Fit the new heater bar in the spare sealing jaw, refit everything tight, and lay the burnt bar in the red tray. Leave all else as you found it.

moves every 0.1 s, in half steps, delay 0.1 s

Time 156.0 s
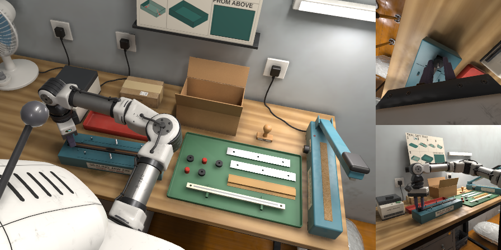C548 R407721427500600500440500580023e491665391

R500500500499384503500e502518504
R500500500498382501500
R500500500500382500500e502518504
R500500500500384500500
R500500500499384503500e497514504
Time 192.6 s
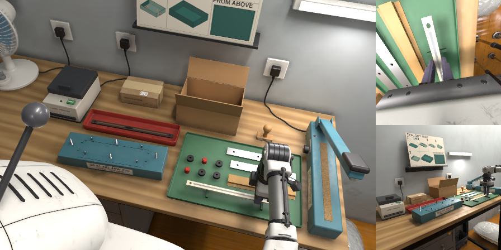C548 R565729383500600500478500403017e545674294

R423436530e496466520
R403448535500498500500e496466524
R396458539e497470530
R394468538500496500500e497472535
R395472540e498476546
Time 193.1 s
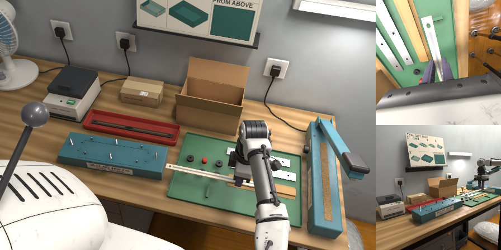C548 R545714390501600500478500402017e544665299

R393478540499498503500e497478553
R391482541499498503500e496478558
R390486540e493478562
R390488540500498500500e491478567
R390492540500498500500e488480571
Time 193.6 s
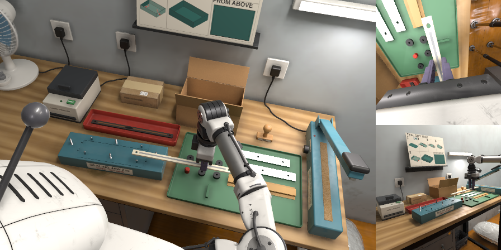C548 R518709399500600500481500402017e543659312

R390496540501496502500e484480575
R391498541e488502582
R391498541501498502500e487518594
R390504540500498500500e479514596
R392508539500498500500e467496590
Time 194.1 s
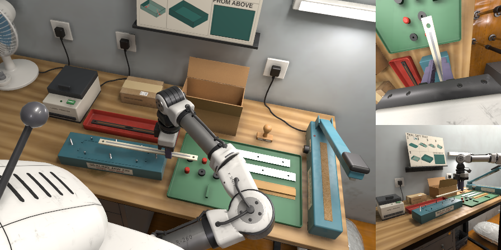C548 R490708409500600500482500402017e539657333

R400510537500498500500e463492583
R411512533e463494574
R428516527e471500557
R445520519e475502544
R468520512
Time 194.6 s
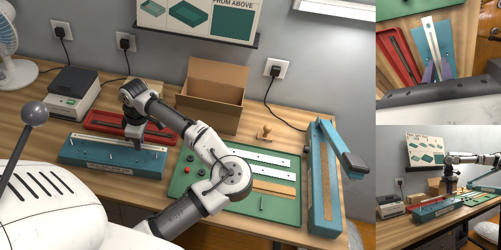C548 R466711417501600500484500401017e530656353

R487518504
R498510501
R500504500
hold
hold
hold
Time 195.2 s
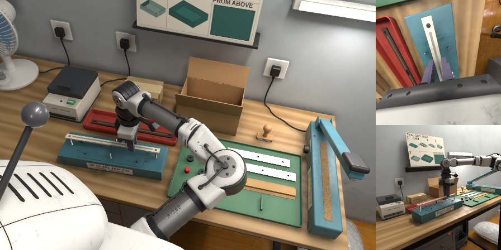C548 R462714419500600500484500401017e529657357

R500500500
R502502499500498500500
R502506499
R502508499
R500510500
R500512500
R500512500
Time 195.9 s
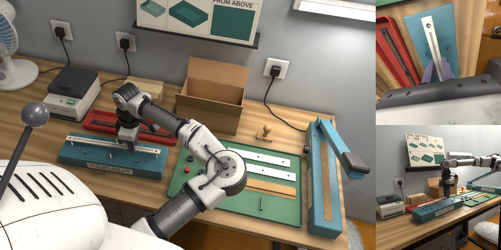C548 R462716419500600500484500401017e529658357

R500512500
R500512500
R500512500
R500512500
R500512500
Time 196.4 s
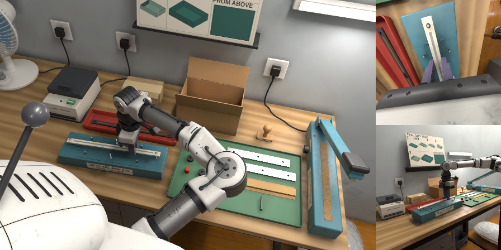C548 R462719419500600500484500401017e529660357

R500512500
R500512500
R500512500e500500500
R500512500
R500510500
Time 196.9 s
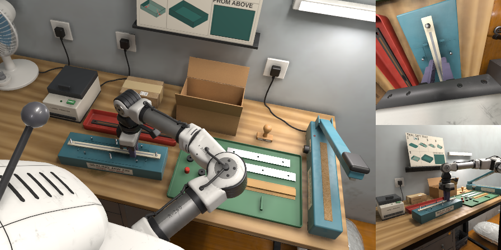C548 R462723419500600500484500401017e530661358

R500512500
R500510500
R500508500
R500500500500500500500
hold
hold
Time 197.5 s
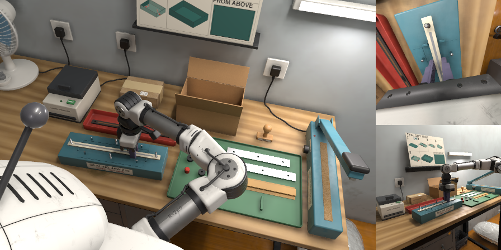C548 R462724419500600500484500401017e530662357

hold
hold
hold
R500500500499500498510
hold
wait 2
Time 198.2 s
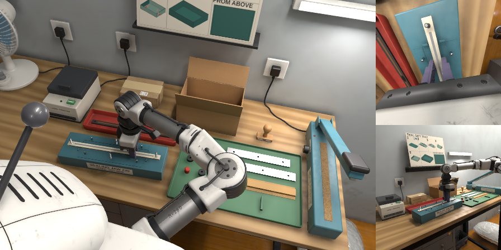C548 R462724419500600500484500401017e530662358

hold
hold
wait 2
R500488500
R500472500
R500452500
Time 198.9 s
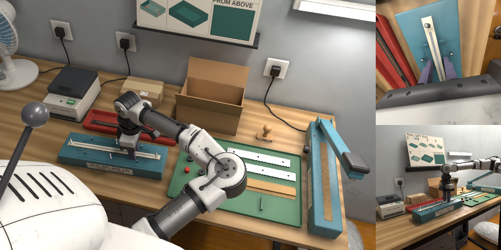C548 R462723419500600500484500401027e530661358

R506438499500498500508e498474487
R539438494500488500500e512480467
R576450486500476500500e529494445
R600468481501466502500e540514433
R606482480501460502500e541522430
